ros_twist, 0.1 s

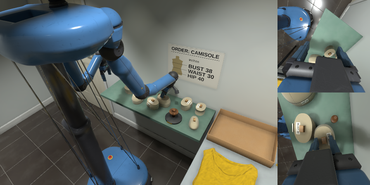R 537 -214 901, 1 37 -93, 100 -3 0, 37. L 405 280 1010, 4 -2 -100, 95 32 3, 94. Base. Camera -399 -753 1778, 60 51 -61, 59 -80 -10

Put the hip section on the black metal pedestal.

right_twist: {linear: {x: -0.001, y: 0.009, z: -0.021}, angular: {x: 0.00, y: 0.01, z: -0.04}}
right_gripper: {position: 0.037}
left_twist: {linear: {x: 0.000, y: 0.000, z: 0.000}, angular: {x: 0.00, y: 0.00, z: 0.00}}
left_gripper: {position: 0.094}
cmd_vel: {linear: {x: 0.000, y: 0.000}, angular: {z: 0.00}}
